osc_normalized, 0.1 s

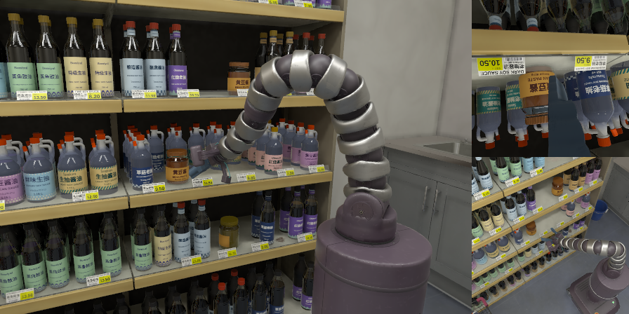R 563 343 928, 77 32 -56, -39 92 -1, 115. Camera -676 675 1303, 90 -36 -24, -37 -93 1

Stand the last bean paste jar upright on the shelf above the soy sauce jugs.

[0.094, 0.057, 0.003, 0.008, -0.024, 0.039, -0.98]
